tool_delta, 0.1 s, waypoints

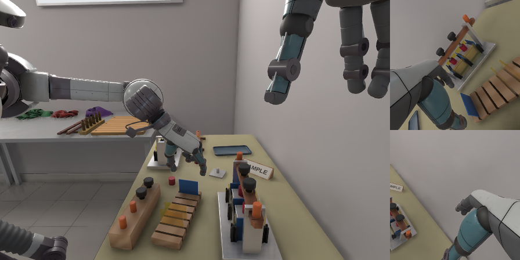R 153 31 246, 0 100 0, 93 0 37, 119, tips 21 -14 152, 30 130 154, 6 130 155. L -30 341 600, 7 97 24, -96 0 28, 53, tips 21 -8 153, 22 -108 155, 9 -54 92. Base. Camera 461, -1 32 95, 100 2 0

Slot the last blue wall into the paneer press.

R501500500500500500500t500500500i500500500m500500500 L506500525500500500501t500500500i500500500m500500500 B500500500
